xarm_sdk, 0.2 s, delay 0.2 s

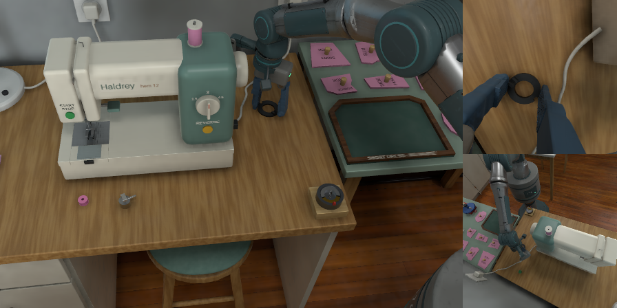R 673 -335 12, 6 1 -100, 99 12 6, 55. Camera 361 473 833, 27 -58 -77, -88 -47 4
arm.set_servo_cartesian([672.8, -334.5, 12.4, 176.3, -0.1, 96.7])
arm.set_gripper_position(521)

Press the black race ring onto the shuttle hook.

arm.set_servo_cartesian([672.7, -334.5, 22.8, 176.2, -0.1, 96.7])
arm.set_gripper_position(447)
